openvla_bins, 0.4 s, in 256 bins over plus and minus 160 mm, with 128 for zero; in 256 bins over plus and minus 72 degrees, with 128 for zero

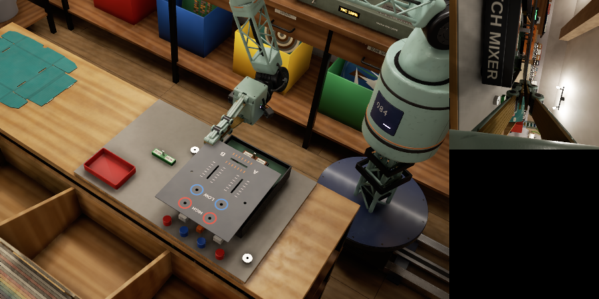R -36 -29 1441, -57 61 -55, 3 -65 -76, 2. Base. Camera 1154, 4 -66 -75

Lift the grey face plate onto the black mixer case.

128 129 129 128 128 128 1 128 128 128
